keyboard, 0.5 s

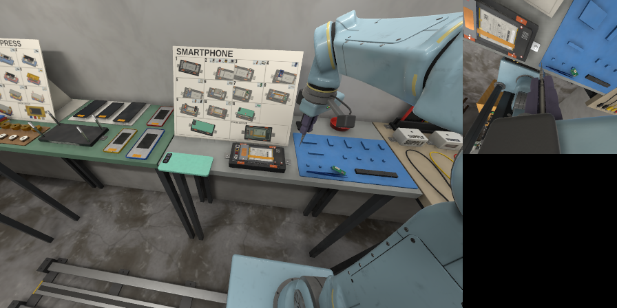R 197 283 368, 0 100 1, 87 -1 50, 7. Base. Head 8 46. Camera 427, 0 72 70, 100 0 0

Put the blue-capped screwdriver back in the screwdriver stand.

> d67 r11 w80 e32 x7
